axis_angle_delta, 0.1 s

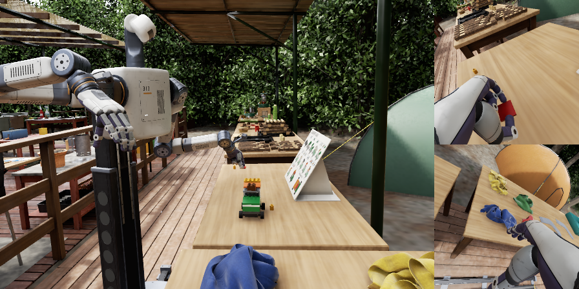R 359 -451 356, 0 0 -100, 100 0 0, 96, tips 15 -12 123, 21 106 124, 4 106 125, -13 107 122, -28 104 102. L 239 599 60, 34 10 -93, 29 -96 0, 16, tips 17 -25 108, 17 -66 109, 6 -45 63, -10 -41 57, -22 -41 52. Base. Camera 967 -1036 468, -47 87 -15, 88 47 -4

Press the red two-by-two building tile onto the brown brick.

right position: 0.0 0.0 0.0
left position: 0.0 0.0 0.0; gripper: 0.1; thumb: 0.0 -1.1 -0.5; index: 0.2 1.3 -0.6; middle: 0.0 0.0 0.0; ring: 0.0 0.0 0.0; little: 0.0 -0.1 -0.1
base: 0.0 0.0 0.0
